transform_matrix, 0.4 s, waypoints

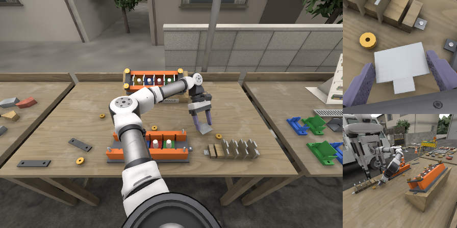R 681 -162 62, -62 -24 -74, -55 81 20, 74. Base. Head 0 45. Camera 251 0 571, 71 0 -71, 0 -100 0
matrix: -0.553 -0.551 -0.625 0.681 -0.532 0.811 -0.244 -0.162 0.641 0.197 -0.742 0.062; gripper: 0.074
base: 0.000 0.000 0.000
head: 0.000 0.786

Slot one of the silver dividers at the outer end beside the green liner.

matrix: -0.497 -0.698 -0.515 0.678 -0.756 0.640 -0.138 -0.167 0.426 0.321 -0.846 0.063; gripper: 0.060
